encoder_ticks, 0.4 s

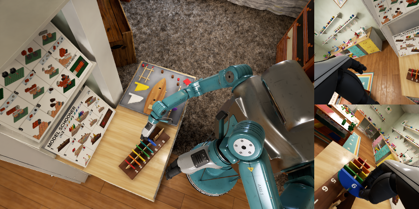R joints 16 28 -16 97 40 -58 -14, 502 -231 130, 11 5 -99, 86 49 12, 1, tips 14 38 124, 21 54 126, 4 55 125. L joints 121 16 -61 84 77 -115 63, 448 71 670, 0 0 -100, -100 0 0, 96, tips 15 12 123, 21 -106 124, 4 -106 125. Torso joints 402. Base. Camera 568 146 1273, -15 -44 -88, -95 33 0
2233,2369,1863,3150,2500,1393,1891,1,14,38,124,21,54,126,4,55,125,3426,2232,1356,3008,2929,739,2767,96,15,12,123,21,-106,124,4,-106,125,402,0,0,2048

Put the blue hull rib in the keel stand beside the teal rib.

2226,2359,1853,3109,2497,1432,1869,1,16,52,119,20,44,122,4,50,123,3426,2232,1356,3008,2929,739,2767,96,15,12,123,21,-106,124,4,-106,125,402,0,0,2048
